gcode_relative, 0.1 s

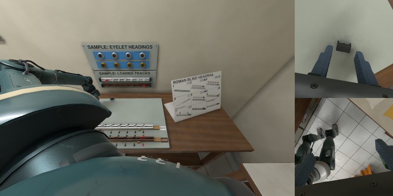R 267 -329 490, 0 0 -100, 0 -100 0, 110. L 244 676 69, 0 0 -100, 22 98 0, 41. Base. Head 40 43. Camera 93 53 615, 56 47 -68, 64 -77 0

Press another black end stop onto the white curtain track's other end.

T2 G91 G1 X0.2 Y0.1 Z-1.3
